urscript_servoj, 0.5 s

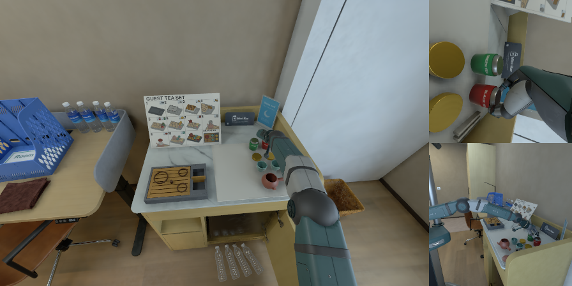R joints -54 66 45 14 -57, 573 668 69, 68 7 -73, -11 99 0, 24, tips 15 19 124, 15 73 125, 6 44 70. Torso joints 630. Base. Head 60 45. Camera -19 244 695, 35 62 -70, 87 -50 0
servoj([-0.9401, 1.1590, 0.7808, 0.2529, -1.0031])
rq_move(190)
set_thumb([0.015, 0.019, 0.124])
set_index([0.015, 0.073, 0.125])
set_middle([0.006, 0.044, 0.070])
set_torso([0.630])
set_base([0.000, 0.000, 0.0000])
set_head([1.0491, 0.7786])

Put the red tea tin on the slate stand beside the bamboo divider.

servoj([-0.9797, 0.9373, 0.9961, 0.2561, -1.0024])
rq_move(229)
set_thumb([0.016, 0.034, 0.122])
set_index([0.016, 0.059, 0.122])
set_middle([0.006, 0.044, 0.064])
set_base([0.000, 0.000, 0.0005])
set_head([1.0467, 0.7789])
